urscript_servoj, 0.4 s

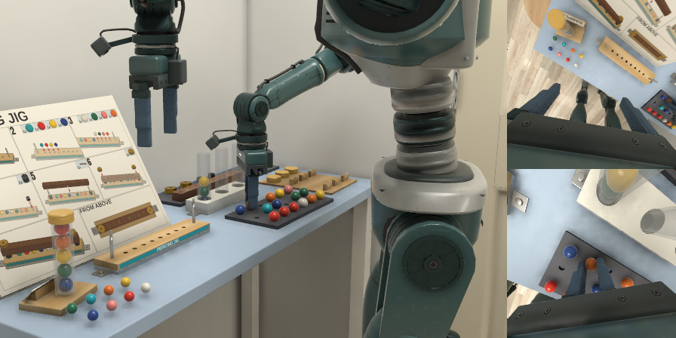R joints 33 61 -71 111 54 -71 28, 331 -281 28, 0 0 -100, 40 -92 -1, 20. L joints 107 35 -115 114 -83 71 -105, 399 122 250, 0 0 -100, 0 -100 0, 110. Torso joints 507. Base. Camera 48 1101 431, 19 -95 -23, -98 -20 0
servoj([0.5780, 1.0661, -1.2349, 1.9401, 0.9391, -1.2327, 0.4958]) # right
rq_move(208) # right
servoj([1.8711, 0.6095, -2.0036, 1.9917, -1.4438, 1.2406, -1.8328]) # left
rq_move(0) # left
set_torso([0.507])
set_base([0.000, 0.000, 0.0000])

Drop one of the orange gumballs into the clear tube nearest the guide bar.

servoj([0.6580, 1.1159, -1.1731, 2.0353, 1.0418, -1.3503, 0.4924]) # right
rq_move(215) # right
set_base([0.000, 0.000, -0.0001])
